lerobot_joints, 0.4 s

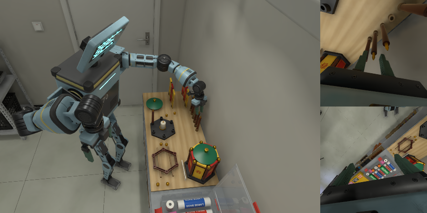R joints 165 52 -132 75 -58 115 -165, 378 -453 592, 0 0 -100, 0 100 0, 110. L joints 96 29 -104 50 102 -63 -12, 648 290 179, 22 -13 -97, 51 86 0, 34. Torso joints 516. Base. Camera 733 -779 1273, -24 65 -72, 92 39 4
{"right_j1.pos": 164.9, "right_j2.pos": 51.8, "right_j3.pos": -131.6, "right_j4.pos": 74.7, "right_j5.pos": -58.4, "right_j6.pos": 115.2, "right_j7.pos": -164.7, "right_grip.pos": 100, "left_j1.pos": 96.0, "left_j2.pos": 29.5, "left_j3.pos": -104.2, "left_j4.pos": 49.7, "left_j5.pos": 101.9, "left_j6.pos": -63.1, "left_j7.pos": -12.0, "left_grip.pos": 31, "t1.pos": 516.3, "forward.pos": 0.0, "left.pos": 0.0, "turn_left.pos": 0.0}

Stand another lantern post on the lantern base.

{"right_j1.pos": 164.9, "right_j2.pos": 51.8, "right_j3.pos": -131.6, "right_j4.pos": 74.7, "right_j5.pos": -58.4, "right_j6.pos": 115.2, "right_j7.pos": -164.6, "right_grip.pos": 100, "left_j1.pos": 92.7, "left_j2.pos": 28.4, "left_j3.pos": -103.4, "left_j4.pos": 47.4, "left_j5.pos": 101.0, "left_j6.pos": -60.8, "left_j7.pos": -13.2, "left_grip.pos": 31, "t1.pos": 516.3, "forward.pos": -0.1, "left.pos": 0.0, "turn_left.pos": 0.0}
